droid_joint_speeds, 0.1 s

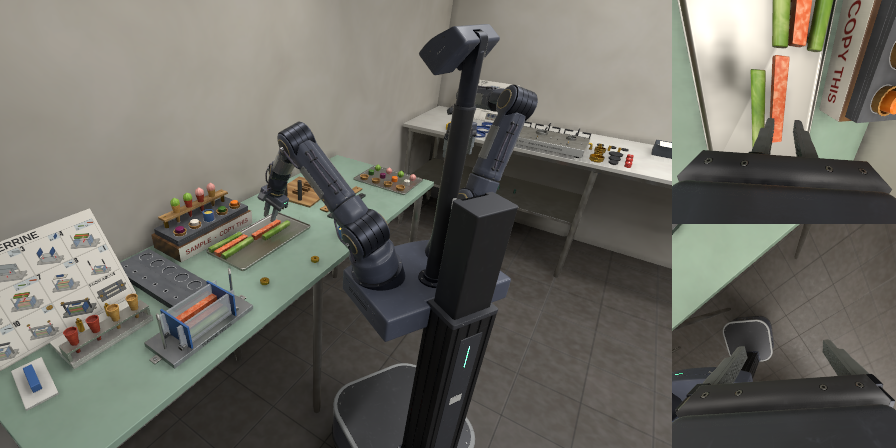R joints 7 5 -11 88 -18 81 -16, 386 -406 315, 0 0 -100, 0 -100 0, 110. L joints 7 47 -1 81 -41 38 137, 607 314 72, 27 14 -95, 84 46 30, 27. Torso joints 581. Base. Camera -797 742 888, 77 -40 -50, -44 -90 3

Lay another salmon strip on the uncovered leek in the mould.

[0.00, 0.00, 0.00, 0.00, 0.00, 0.00, 0.00, 0.00, -0.36, -0.01, -0.53, 0.48, -0.80, -0.76, 0.99, 0.75, -0.001, 0.000, 0.000, 0.00]
